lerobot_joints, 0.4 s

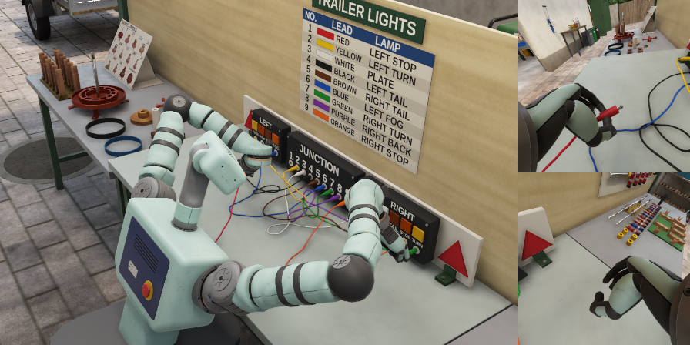R joints 151 90 -112 115 -125 109 -76, 550 -308 992, 33 31 -89, 17 -95 -26, 11, tips 14 23 90, 14 56 91, 5 36 62. L joints 150 73 -129 119 -132 128 -29, 506 341 920, 44 28 -85, 59 -81 3, 2, tips 15 -27 90, 16 -46 91, 6 -38 53. Torso joints 99. Base. Camera -387 -1125 1918, 47 73 -50, 84 -54 0
{"right_j1.pos": 150.7, "right_j2.pos": 89.6, "right_j3.pos": -112.1, "right_j4.pos": 114.7, "right_j5.pos": -124.7, "right_j6.pos": 108.6, "right_j7.pos": -76.3, "right_grip.pos": 13, "right_thumb_x.pos": 14.0, "right_thumb_y.pos": 22.7, "right_thumb_z.pos": 90.0, "right_index_x.pos": 14.4, "right_index_y.pos": 55.8, "right_index_z.pos": 91.2, "right_middle_x.pos": 5.2, "right_middle_y.pos": 36.3, "right_middle_z.pos": 61.9, "left_j1.pos": 149.8, "left_j2.pos": 72.8, "left_j3.pos": -129.0, "left_j4.pos": 119.1, "left_j5.pos": -132.3, "left_j6.pos": 128.0, "left_j7.pos": -28.7, "left_grip.pos": 3, "left_thumb_x.pos": 15.2, "left_thumb_y.pos": -27.1, "left_thumb_z.pos": 89.5, "left_index_x.pos": 15.6, "left_index_y.pos": -46.4, "left_index_z.pos": 91.0, "left_middle_x.pos": 5.6, "left_middle_y.pos": -37.6, "left_middle_z.pos": 52.5, "t1.pos": 99.1, "forward.pos": 0.0, "left.pos": 0.0, "turn_left.pos": 0.0}

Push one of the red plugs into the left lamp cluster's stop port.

{"right_j1.pos": 150.7, "right_j2.pos": 89.6, "right_j3.pos": -112.2, "right_j4.pos": 114.7, "right_j5.pos": -124.8, "right_j6.pos": 108.7, "right_j7.pos": -76.4, "right_grip.pos": 14, "right_thumb_x.pos": 14.0, "right_thumb_y.pos": 22.1, "right_thumb_z.pos": 90.3, "right_index_x.pos": 14.2, "right_index_y.pos": 55.6, "right_index_z.pos": 91.1, "right_middle_x.pos": 5.0, "right_middle_y.pos": 36.6, "right_middle_z.pos": 62.0, "left_j1.pos": 145.9, "left_j2.pos": 83.3, "left_j3.pos": -130.7, "left_j4.pos": 110.4, "left_j5.pos": -143.6, "left_j6.pos": 116.4, "left_j7.pos": -44.3, "left_grip.pos": 0, "left_thumb_x.pos": 17.4, "left_thumb_y.pos": -43.9, "left_thumb_z.pos": 80.5, "left_index_x.pos": 19.4, "left_index_y.pos": -31.2, "left_index_z.pos": 79.8, "left_middle_x.pos": 5.7, "left_middle_y.pos": -37.1, "left_middle_z.pos": 52.8, "t1.pos": 98.8, "forward.pos": 0.0, "left.pos": -0.1, "turn_left.pos": 0.0}
